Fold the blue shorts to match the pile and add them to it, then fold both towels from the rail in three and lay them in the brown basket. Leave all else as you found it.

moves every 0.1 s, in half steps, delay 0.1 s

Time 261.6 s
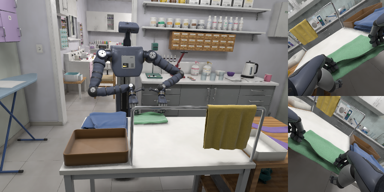C519 R494653589516598485513483402034t515522624i521571625m504571625r488572622l472574609e403619609 L539653593488598482490517598035t515478624i521428625m504428626r488428622l473426609e594591686

hold
hold
R499500504 L498498508498500499500
R498500506498500499500 L498498514496500501500
R498500506 L499498518494500500500
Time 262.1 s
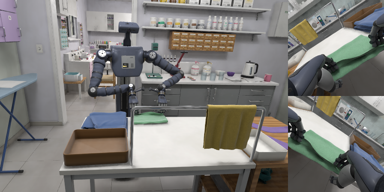C519 R494653589516598485513483402034t515522624i521571625m504571625r488572622l472574609e403619609 L538653594488597481491518598035t515478624i521428625m504428626r488428622l473426609e594591687

R500502508 L497500518
R500502508498500501500 L497500516496502499500
R498502506 L497498516494502498500
R498502506496500499500 L499498516492500500500
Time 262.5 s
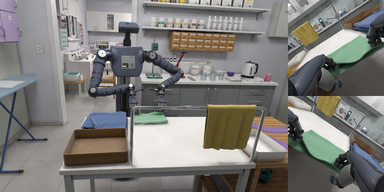C519 R494653591516597483513481403034t515522624i521571625m504571625r488572622l472574609e403619610 L538653597488597478491521597035t515478624i521428625m504428626r488428622l473426609e594590690

R500504508494500498500 L499498516490498499500
R499504510494500500500 L497496518490500499500e501494519
R499504510494500500500 L497496516490500499500e501492517
L499498510494500500500
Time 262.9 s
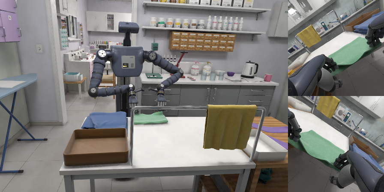C519 R493654592516597480513477403034t515522624i521571625m504571625r488572622l472574609e403620611 L538652601489595471491528596035t515478624i521429625m504428626r488428622l473426609e594589695

hold
hold
hold
hold
R501498504496500499500t500496500i500504500m500504500r500505500l500504500 L500500500496502499500t500504500i500495500m500495499r500495500l500495500
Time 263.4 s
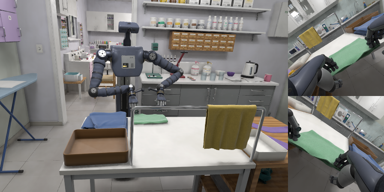C519 R493654593516596478513476404034t515522624i521571625m504571625r488572622l472574609e403620612 L538652602489594468491531595035t515478624i521429625m504428626r488428622l473426609e594588696

R500496506492500500500t500492500i500508500m500508500r500508500l500508500 L501500498494502498500t500508500i500492500m500492499r500492500l500493500
R499496510486498498500e502500499 L502502499490502497500m500493500l500493500
R501496513482498499500 L502504499487504496500
R501498513480498498500 L503504497485504496500
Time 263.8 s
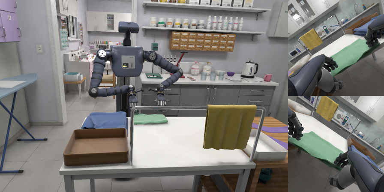C519 R494654594517595472513470406047t515516624i521578626m504578625r488578622l472581609e403620612 L538652602489593464493535593047t515484624i521422625m504422625r488421622l473419609e594589698

R501500511478498498500 L503506497485504496500
R500500508477498500500 L501506496482504497500
R498500506477498500500 L499508496482504497500
R499504502478498498500 L501510496480504496500
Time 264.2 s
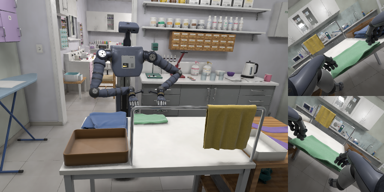C519 R494653596518589457514455412050t515515624i521579625m504579625r488579622l472582609e404622614 L539653600491588453497547588050t515486624i521421625m504421625r488420622l473418609e591592701

R501508498478500498500 L502510494478502496500
R501512496478500498500e508502500 L500512494478500498500
R500514494478500498500e509500498 L500514494478500498500
R501514490478500498500 L502514494478500498500e474528509
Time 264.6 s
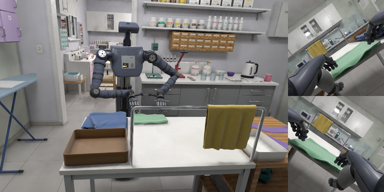C519 R494654595519581445514442420050t515515624i521579625m504579625r488579622l472582609e405622615 L539654599492581442500558581050t515486624i521421625m504421625r488420622l473418609e586598706

R501514490480500498500 L500512492478500498500e479524500
R501514488482500499500 L501510490480500498500
R502510486484500497500 L499508487482500499500
R501506484488500499500 L501506482488500499500
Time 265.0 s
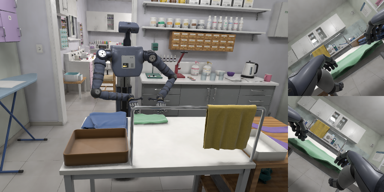C519 R494657592520569431513428432050t515515624i521579625m504579625r488579622l472582609e407623615 L539657597493569428501572569050t515486624i521421625m504421625r488420622l473418609e581603707

R502504480492500500500 L500504479492500500500
R503502476494500500500 L502502478494500498500
R503502476494500498500 L503502476494500498500
R501502482494500498500 L504502480
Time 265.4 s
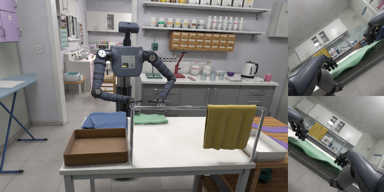C519 R495658588521564426513423437050t515515624i521579625m504579625r488579622l472582609e408622614 L539658592493564423501577564050t515486624i521421625m504421625r488420622l473418609e579607704

R499502487 L502500486496500499500
R500500494 L500500494
hold
hold
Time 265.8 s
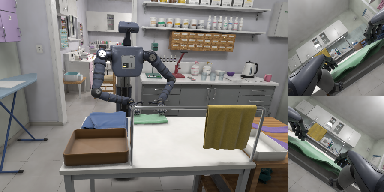C519 R495658585521562424512421439050t515515624i521579625m504579625r488579622l472582609e408622614 L540658589494562421502579562050t515486624i521421625m504421625r488420622l473418609e578608702

Rt500505500i500496500m500496500r500496500l500494500 Lt500495500i500504500m500504500r500504500l500504500
Rt500506500i500495500m500495500r500495500 Lt500494500i500505500m500505500r500505500l500505500
Ri500495500m500495500r500495500l500494500 Lm500505500r500505500l500505500
Rt500504500i500495500m500495500r500495500l500494500 Lt500496500i500505500m500505500r500505500l500505500
Rt500503500i500495500m500495500r500495500l500494500 Lt500497500i500504500m500505500r500506500l500505500
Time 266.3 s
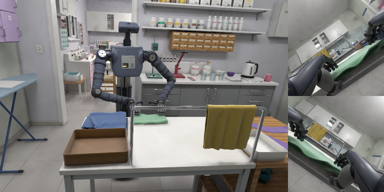C519 R495658585521562424512421439040t515520624i521575626m504575625r488575622l472576609e408622614 L540658589494562421502579562041t515481624i521425625m504425625r488425622l473423609e578608702

Rt500503500i500495500m500495500r500495500l500494500 Lt500497500i500504500m500505500r500506500l500505500
Rt500503500i500494500m500495500r500495500l500495500 Lt500497500i500504500m500505500r500506500l500505500
Rt500504500i500494500m500495500r500494500l500495500 Lt500497500i500504500m500505500r500506500l500505500
Rt500504500i500494500m500495500r500494500l500495500 Lt500496500i500504500m500505500r500506500l500505500
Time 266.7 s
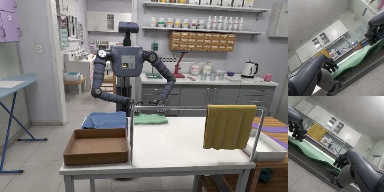C519 R495658585521562424512421439031t515523624i521569626m504569625r488569622l472569609e408622614 L540658589494562421502579562032t515478624i521430625m504431625r488432622l472429609e578608702

Rt500504500i500494500m500495500r500494500l500495500 Li500504500m500505500r500506500l500505500
Rt500504500i500494500m500495500r500494500l500495500 Lt499496500i500504500m500505500r500506500l500505500
Rt500504500i500494500m500495500r500494500l500495500 Lt499496500i500504500m500506500r500506500l500505500
Rt500504500i500493500m500495500r500494500l500495500 Lt500496500i500505500m500506500r500506500l500505500
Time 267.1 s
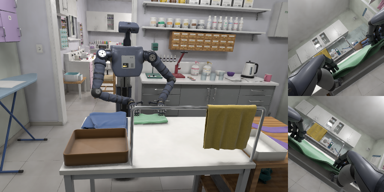C519 R495658585521562424512421439021t515527624i521563626m504564625r488563622l472564609e408622614 L540658589494562421502579562024t516475624i521434625m504436626r488438622l472434609e578608702

R500500500t500505500i500493499m500495500r500494499l501495500 Lt500495500i500505500m500506499r500506499l500505500
Rt500505500i500492499m500494500r500493499l501495500 L500500500t500495500i500505500m500507499r500507499l500505500
Rt500505500i500491499m500494499r500493499l500495500 Lt500495500i500505500m500507499r500507499l500505500
Rt500506500m500493499l500495500 Lt500495500i500505500l500505500
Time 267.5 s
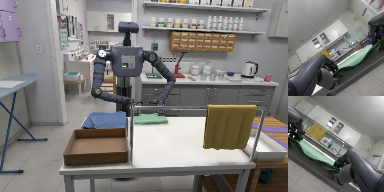C519 R495658584521562424512421440011t515532625i521557626m504559626r487556622l473557609e408622614 L540658589494561421502579561013t515469624i521440625m504442626r487444622l472441609e578608701

Rt500506500i500496499m500492499r500493499l500495500 Lt500495500i500506500m500507499r500507499l500506500
Rt499504499i500497498r500493499l500495500 Lt500494500i500506500m500508499l501506500
Rt500509497i499491497m500495497 L500504500501500502500t500493499i500507499m500503498l501505500
Rt501522492i499484494m501492495r501495498 Lt500497499i500509498r501502499
